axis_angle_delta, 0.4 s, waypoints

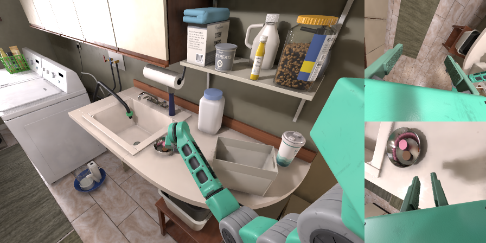R 374 -734 109, 17 -46 -87, -98 -15 -11, 26. L 607 -43 480, 3 -6 -100, -35 -94 4, 104. Base. Head -79 36. Camera 217 -86 766, 15 -80 -58, -98 -19 0

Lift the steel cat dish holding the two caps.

right position: 2.1 -6.6 -2.3; rotation: -0.18 -0.58 -0.80 23.6
left position: 0.0 0.0 0.0; rotation: 0.25 0.97 0.00 0.1
base: 0.0 0.0 0.0
